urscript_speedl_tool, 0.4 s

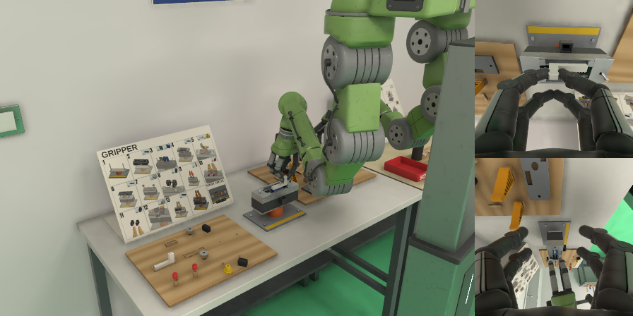R 300 572 1397, -37 89 -27, 59 0 -81, 71, tips 18 -44 146, 18 44 146, -18 44 146, -18 -43 146. L 137 611 1273, -10 99 13, -80 0 -60, 8, tips 18 11 146, 18 -13 146, -18 -5 145, -18 5 145. Base. Camera 762, -1 40 92, 100 2 0

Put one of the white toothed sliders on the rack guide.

speedl(in_tool([0.000, 0.000, 0.000, 0.00, 0.00, 0.00]), a=5) # right
rq_move(109) # right
set_thumb([0.000, 0.000, 0.000]) # right
set_index([0.000, 0.000, 0.000]) # right
set_middle([0.000, 0.000, 0.000]) # right
set_ring([0.000, 0.000, 0.000]) # right
speedl(in_tool([0.002, 0.000, 0.008, -0.01, -0.02, 0.00]), a=5) # left
rq_move(255) # left
set_thumb([0.000, 0.000, 0.000]) # left
set_index([0.000, 0.000, 0.000]) # left
set_middle([0.000, 0.000, 0.000]) # left
set_ring([0.000, 0.000, 0.000]) # left
set_base([0.000, 0.000, 0.000])
